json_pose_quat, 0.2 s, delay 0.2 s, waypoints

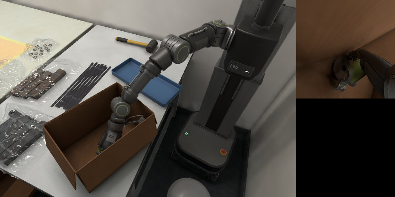R 659 -302 30, -1 -6 -100, 98 22 -2, 83, tips 16 -6 112, 25 103 108, 6 105 113, -12 105 108, -30 100 89. Camera 905 -10 797, -57 -33 -75, -52 85 2
{"arm": {"position": [0.659, -0.302, 0.030], "rotation": [0.015, 0.625, 0.780, -0.028], "gripper": 0.083, "thumb": [0.016, -0.006, 0.112], "index": [0.025, 0.103, 0.108], "middle": [0.006, 0.105, 0.113], "ring": [-0.012, 0.105, 0.108], "little": [-0.030, 0.100, 0.089]}}

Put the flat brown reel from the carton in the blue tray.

{"arm": {"position": [0.659, -0.302, 0.020], "rotation": [0.020, 0.625, 0.779, -0.029], "gripper": 0.070, "thumb": [0.016, 0.007, 0.113], "index": [0.025, 0.091, 0.112], "middle": [0.006, 0.092, 0.114], "ring": [-0.012, 0.092, 0.112], "little": [-0.029, 0.091, 0.095]}}
